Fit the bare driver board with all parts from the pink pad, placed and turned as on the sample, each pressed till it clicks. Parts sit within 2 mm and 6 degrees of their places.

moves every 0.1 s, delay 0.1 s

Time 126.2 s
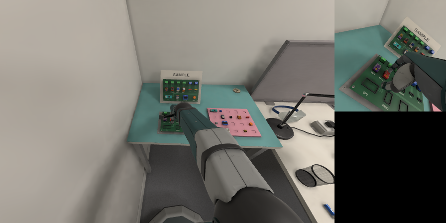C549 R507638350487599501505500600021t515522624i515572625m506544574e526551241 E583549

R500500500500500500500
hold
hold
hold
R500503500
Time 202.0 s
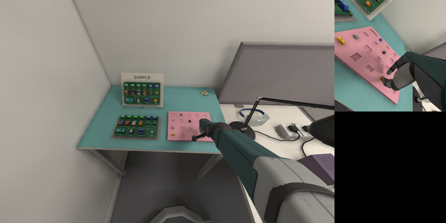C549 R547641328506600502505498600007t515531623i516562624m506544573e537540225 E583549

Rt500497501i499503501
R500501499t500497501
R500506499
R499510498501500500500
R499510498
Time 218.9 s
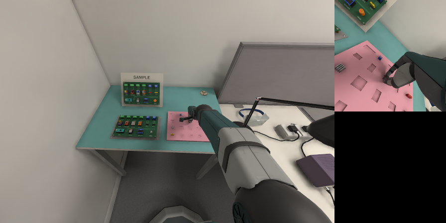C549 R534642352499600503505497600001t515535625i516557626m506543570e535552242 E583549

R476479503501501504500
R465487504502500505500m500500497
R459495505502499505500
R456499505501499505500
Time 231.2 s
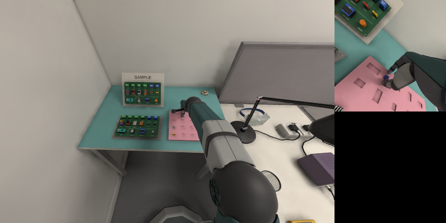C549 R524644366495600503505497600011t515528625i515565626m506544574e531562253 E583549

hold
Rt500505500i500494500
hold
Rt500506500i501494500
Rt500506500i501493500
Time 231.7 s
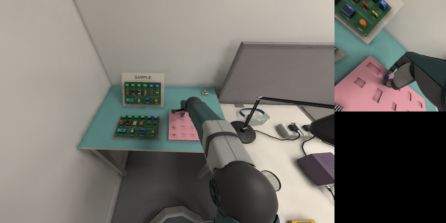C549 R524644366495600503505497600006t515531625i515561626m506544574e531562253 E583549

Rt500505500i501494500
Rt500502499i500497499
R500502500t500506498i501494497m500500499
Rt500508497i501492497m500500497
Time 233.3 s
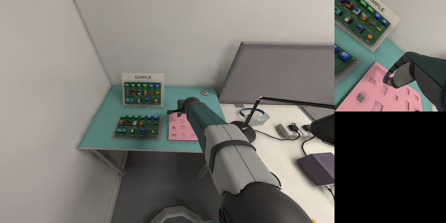C549 R517634357490599506506495600001t515535625i516557626m507544565e529552242 E583549

hold
hold
R500501500
hold
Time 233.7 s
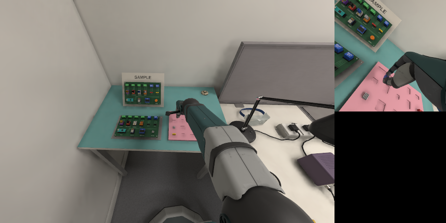C549 R516634355490599506505495600002t515535625i516557626m507545564e529551241 E583549

hold
B497500500
B488500500
B475500500
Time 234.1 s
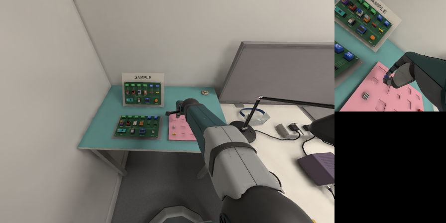C549 R515634355490599506505495600002t515535625i516557626m507545564e529551241 E583549

B462500501
B451500501
B443500500
B437500500
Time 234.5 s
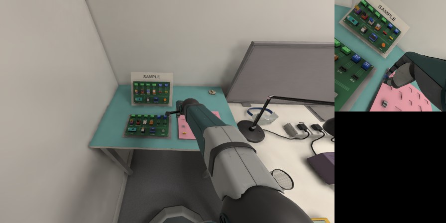C549 R515634355490599506505495600002t515535625i516557626m507545564e531551242 E583549

B435500501
B435500501
B439500501
B446500501
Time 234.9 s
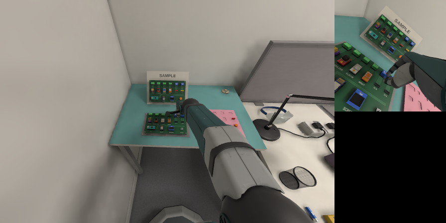C549 R516634355490599506505495600002t515535625i516557626m507545564e532551242 E583549

B456500500
B467500500
B480500500
hold
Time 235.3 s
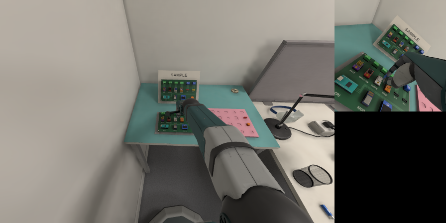C549 R516634355490599506505495600002t515535625i516557626m507545564e530551241 E583549

hold
hold
hold
R498499499501501501500
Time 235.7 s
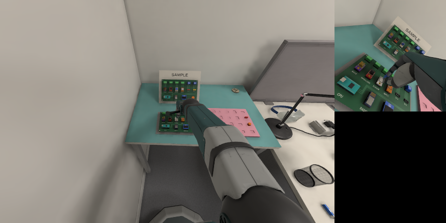C549 R516634355490599506505495600002t515535625i516557626m507545564e529551241 E583549

R498500499501502503500
R498504499501502502500
R499507500
R500507500
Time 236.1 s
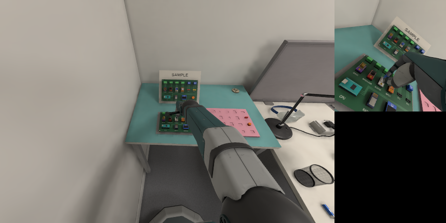C549 R515635355488599507508494600002t515535625i516557626m507545564e529551241 E583549

hold
hold
R501500500
hold
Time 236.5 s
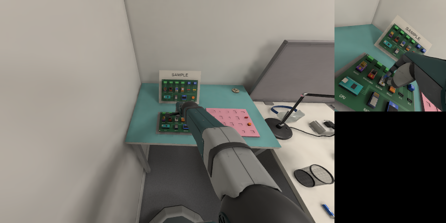C549 R515636355488599507508494600002t515535625i516557626m507545564e529551242 E583549

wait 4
R499499499
hold
hold
hold
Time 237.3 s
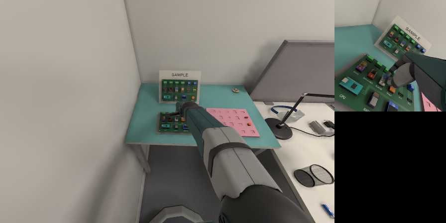C549 R515636355488599507508494600002t515535625i516557626m507545564e529551241 E583549

R500503501498500500500
R500506501497500500500
R500506501
R500503500
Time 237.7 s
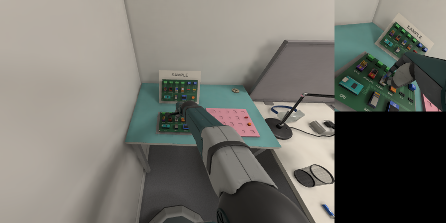C549 R515638355488599505508496600002t515535625i516557626m507545564e529552242 E583549

R500501500
hold
hold
hold
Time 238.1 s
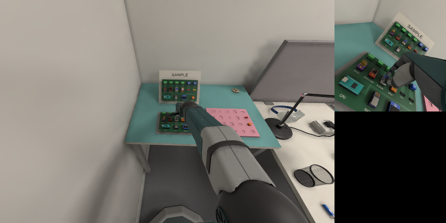C549 R515638355488599505508496600002t515535625i516557626m507545564e528552243 E583549

Rt501504499i501496499
Rt499500500i500499500
Rt500498500i500502500
Rt500496500i499504500
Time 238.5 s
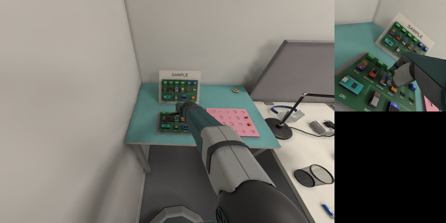C549 R515638355488599505508496600003t515534625i516558626m507545564e528552243 E583549

Rt500494499i499508499m500500502
Rt500496500i499506500m500499505
Rt501499500i500503500m500500504
Rt500501500m500499506
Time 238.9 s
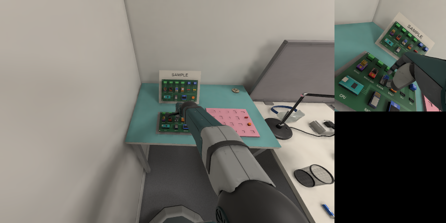C549 R515638355488599505508496600011t515528624i515565626m507544568e528552243 E583549

R500497500t500501500
R500492500m500499504
R500490495499499499500
R499493487497498498500m499500502
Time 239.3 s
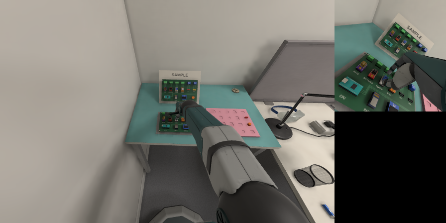C549 R515636355488599505508496600010t515529624i515565626m507543573e529552243 E583549

R499497486496498498500
R499499492
hold
hold
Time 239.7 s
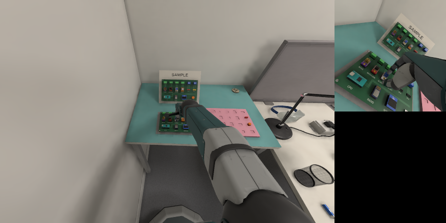C549 R514635351490599501505500600010t515529624i515565626m506543574e528550240 E583549

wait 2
R500503500
R500507500
R500512499
R500516497
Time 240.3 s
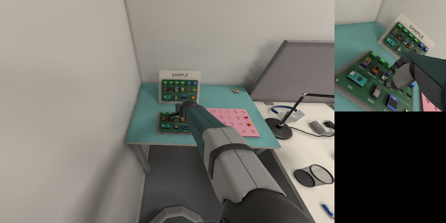C549 R514636351490599501505500600010t515529624i515564626m506543574e528550240 E583549

R500519496
R500520496
R500521496i499500500
R499519496
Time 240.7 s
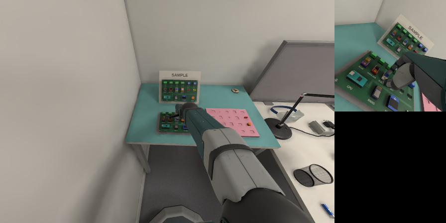C549 R514637352490599504505496600010t515529624i516564625m506543574e528550241 E583549

R499509498
R500498499
R500493500
R500490500
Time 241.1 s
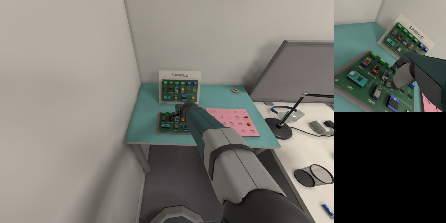C549 R514637351490599502505499600010t515529624i515565625m506543575e528550240 E583549

R500492500
hold
hold
hold
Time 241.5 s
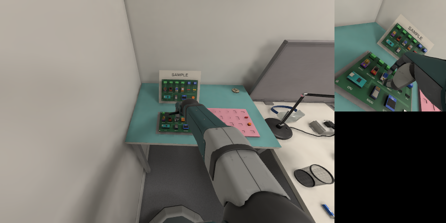C549 R514634351490599501505500600010t515529624i515564625m506543575e528549240 E583549

B504500500
B514500500
B529500500
B543500499
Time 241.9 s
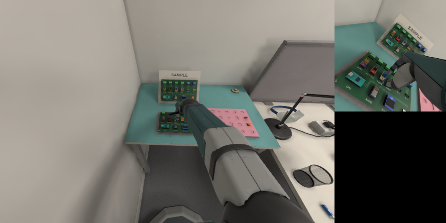C549 R515634351490600500505500600010t515529624i515564625m506543575e529549240 E583549

B553500499
B558500500
B558500500
B552500499
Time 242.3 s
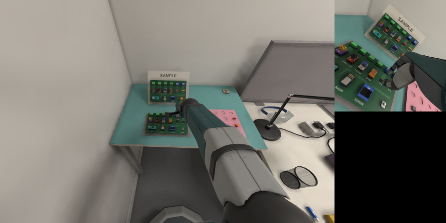C549 R514634351490600500505500600010t515529624i515564625m506543575e529550240 E583549

B542500499
B528500500
hold
hold
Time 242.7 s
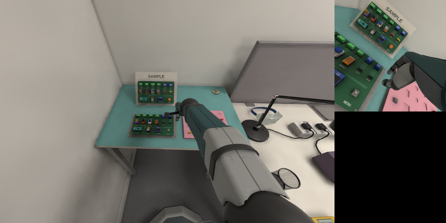C549 R514634351490599500505500600010t515529624i515564625m506543575e528550240 E583549

hold
R519500492501500498500t500499500i500501500 B501500500
R538501485501501496500
R541507482502500495500
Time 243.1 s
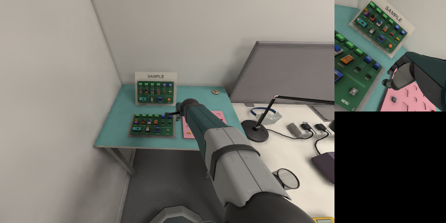C549 R517634350491600501505500600010t515529624i515564625m506543575e530549238 E583549

R533515486502499495500
R520516492
R509512497500500499500
R502508499
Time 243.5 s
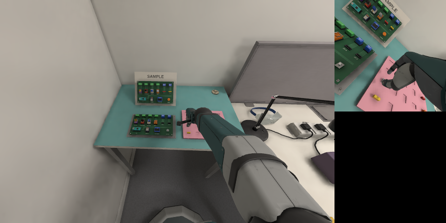C549 R530639344497600503505497600011t515528624i515565625m506543575e533546235 E583549

hold
R501501500
hold
hold
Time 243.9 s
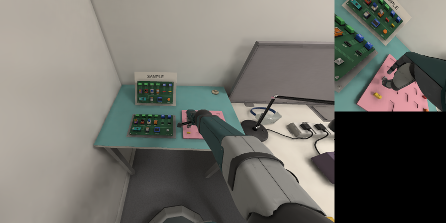C549 R531641344497600503505497600011t515528624i515565625m506543575e533547236 E583549

hold
R501506500
R501511501
R501510501
R501505500
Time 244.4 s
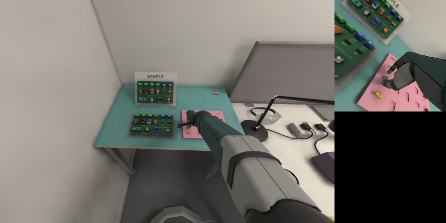C549 R531643344497600503505497600011t515528624i515565625m506543575e534547237 E583549

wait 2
R500501500
hold
Rt500505500i500495500
hold
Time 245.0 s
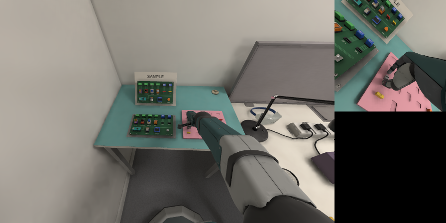C549 R531644344497600503505497600011t515529624i515565625m506543575e534548238 E583549

Rt500505500i501495500
Rt500505500i501494500
Rt500505500
Rt500506500i500494500
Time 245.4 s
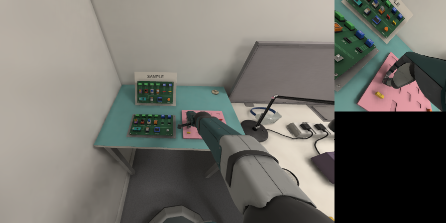C549 R531644344497600503505497600003t515533625i516558626m506543574e534548238 E583549

Rt500504499i500496499m500500499
Rt500507497i501493497m500500497
hold
R500499500t500510497i501491497m501500497
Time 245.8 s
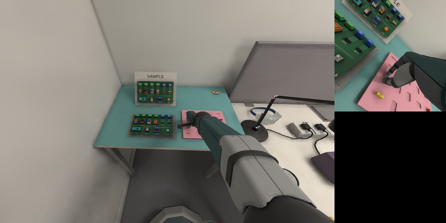C549 R531644344497600503505497600002t515534625i516557626m506544573e534548238 E583549

R500495500i501492498m501500497
R500487500
R500480501t501509498i501491497m500500497
R497477505
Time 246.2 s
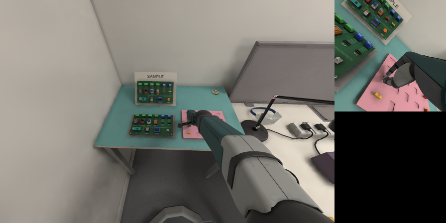C549 R531641344497600503505497600001t514535624i516557626m507544569e534547237 E583549

R494479511501500501500t502509498m500500497
R490487519502500502500
R487496524502500502500m500500497
R489500520
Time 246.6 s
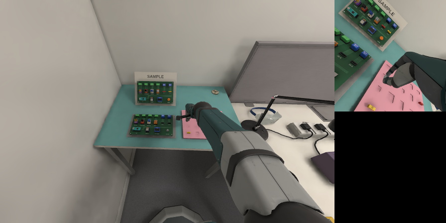C549 R528634350496600505505495600001t515534625i516557626m507544566e533547237 E583549

R493500512
R497499504
hold
R499500500
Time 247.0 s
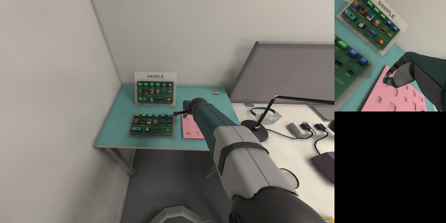C549 R526634355495600505505495600001t515534625i516557626m507544565e532550241 E583549

hold
B499500500
B492500500
B478500500
B463500500
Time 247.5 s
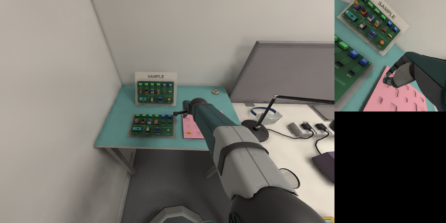C549 R525634355495600505505495600001t515534625i516557626m507544565e532550241 E583549

B451500501
B443500501
B440500500
B442500500
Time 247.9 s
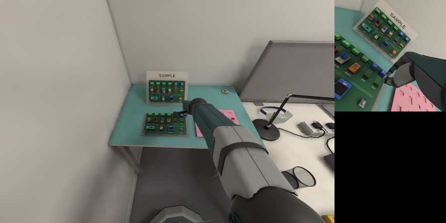C549 R525634355495600505505495600001t515534625i516557626m507544565e535550241 E583549

B450500500
B461500500
B475500500
hold
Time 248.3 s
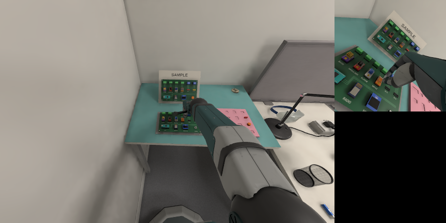C549 R526634355495600505505495600001t515534625i516557626m507544565e534550241 E583549

hold
hold
hold
hold
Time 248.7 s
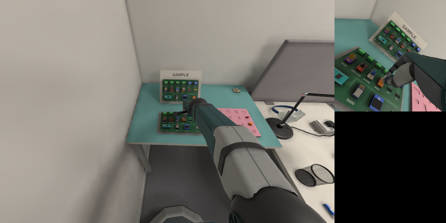C549 R526634355495600505505495600001t515534625i516557626m507544565e532550241 E583549

hold
hold
hold
R501499500501502501500
R503500501501503502500
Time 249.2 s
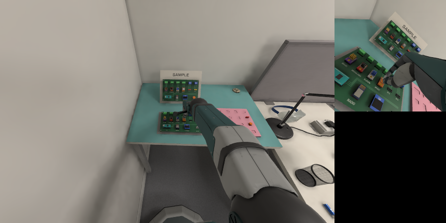C549 R526634355495600506505495600001t515534625i516557626m507544565e532550241 E583549

R502504501500503502500
R501508500
R500507500
R500503500
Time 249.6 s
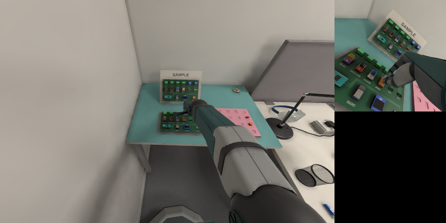C549 R526636355493600506508495599001t515534625i516557626m507544565e532551241 E583549

hold
hold
R500500499
hold
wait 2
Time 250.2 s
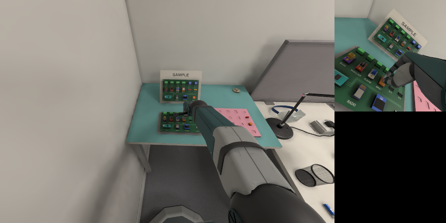C549 R526636355493600506508494599001t515534625i516557626m507544565e532551242 E583549

R501502500
R501504499499499499500
R501505499
R500503500
R500502500
